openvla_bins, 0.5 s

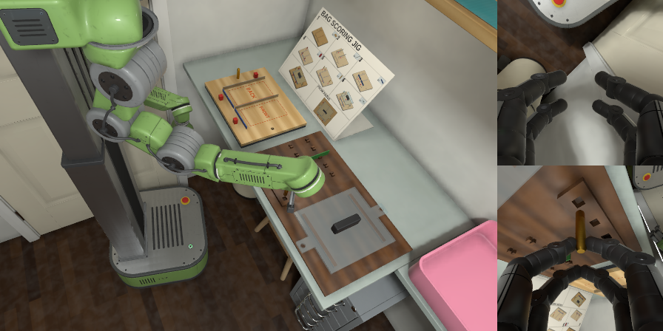R 122 45 1018, -1 8 100, -99 -15 0, 5, tips 18 -9 146, 18 12 146, -18 5 146, -18 -4 146. L -299 -113 1548, -13 47 88, -92 -39 7, 29, tips 18 23 147, 18 -22 147, -18 -22 147, -18 23 147. Base. Camera 1817, 8 -58 -81

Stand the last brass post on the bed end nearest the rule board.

137 55 155 127 141 145 0 128 128 128 128 128 128 128 128 128 128 128 128 128 128 128 128 128 128 59 128 128 128 128 128 128 128 128 128 128 128 128 128 128 128
